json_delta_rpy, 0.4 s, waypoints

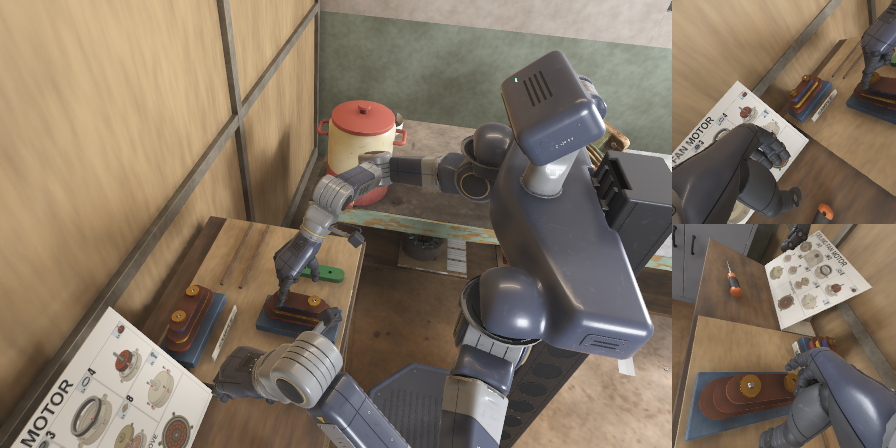R 448 44 117, -1 0 -100, 58 82 0, 61, tips 15 -3 124, 17 101 125, 6 44 74, -10 41 64, -22 39 60. L 439 333 215, -1 -1 -100, -94 33 0, 40, tips 15 -19 124, 21 -74 126, 4 -74 126, -12 -75 122, -27 -76 110. Base. Camera 270 640 912, 12 -72 -69, -98 -20 4

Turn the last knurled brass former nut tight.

{"right": {"position": {"x": 16.9, "y": -12.0, "z": 0.3}, "rotation": {"roll": 0.1, "pitch": -0.1, "yaw": 0.0}, "grip": 0.62, "thumb": {"thumb_x": 0.0, "thumb_y": -0.1, "thumb_z": 0.0}, "index": {"index_x": -1.3, "index_y": -3.0, "index_z": 0.3}, "middle": {"middle_x": -0.2, "middle_y": 0.1, "middle_z": -0.4}, "ring": {"ring_x": 0.0, "ring_y": -0.5, "ring_z": 1.2}, "little": {"little_x": 0.6, "little_y": 0.2, "little_z": -0.3}}, "left": {"position": {"x": -0.1, "y": 0.0, "z": 0.0}, "grip": 0.42, "thumb": {"thumb_x": 0.1, "thumb_y": 0.5, "thumb_z": 0.0}, "index": {"index_x": -0.1, "index_y": -0.8, "index_z": 0.0}, "middle": {"middle_x": -0.1, "middle_y": 0.2, "middle_z": 0.0}, "ring": {"ring_x": 0.0, "ring_y": -0.1, "ring_z": 0.0}, "little": {"little_x": 0.1, "little_y": 0.0, "little_z": 0.0}}, "base": {"forward": 0.2, "left": -0.1, "turn_left": 0.0}}
